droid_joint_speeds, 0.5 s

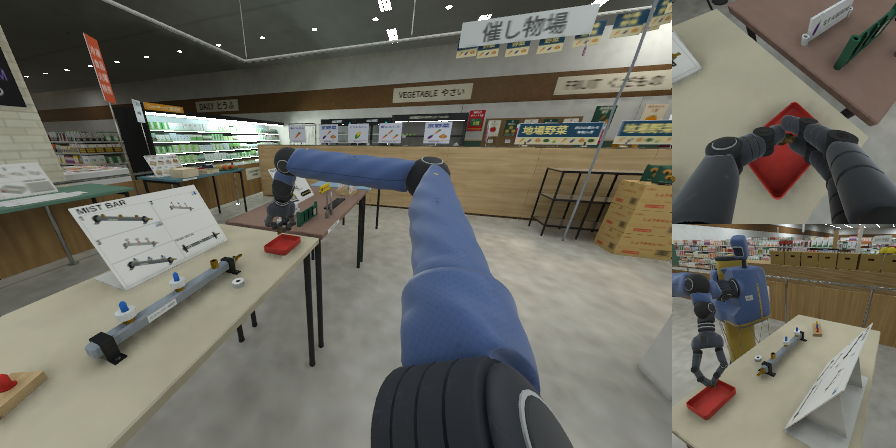R joints 137 69 -129 98 -72 -15 -126, 826 -710 104, 52 -32 -80, -52 -85 0, 0, tips 0 -10 176, 15 5 176, -15 18 178. Torso joints 460. Camera 106 -85 466, 52 -78 -36, -83 -56 0

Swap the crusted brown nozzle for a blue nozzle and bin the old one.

[-0.02, 0.00, 0.00, -0.01, 0.00, -0.01, 0.03, 1.00, 0.000, 0.000, 0.000, 0.000, 0.000, 0.000, 0.000, 0.000, 0.000, 0.000]
